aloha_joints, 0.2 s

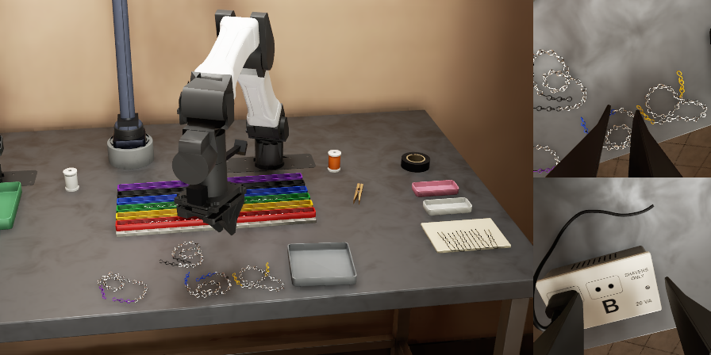R joints -2 29 71 84 86 1, 399 -297 965, -6 6 -100, 5 100 6, 75. L joints 21 37 66 74 92 -15, 439 173 924, 6 1 -100, 59 81 4, 22. Camera 1634 78 1650, -88 12 -47, 14 99 0
[0.367, 0.641, 1.158, 1.296, 1.602, -0.268, 0.29, -0.026, 0.502, 1.234, 1.470, 1.508, 0.023, 1.00]

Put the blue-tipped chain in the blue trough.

[0.413, 0.777, 0.972, 1.346, 1.578, -0.512, 0.29, -0.026, 0.502, 1.234, 1.470, 1.508, 0.023, 1.00]
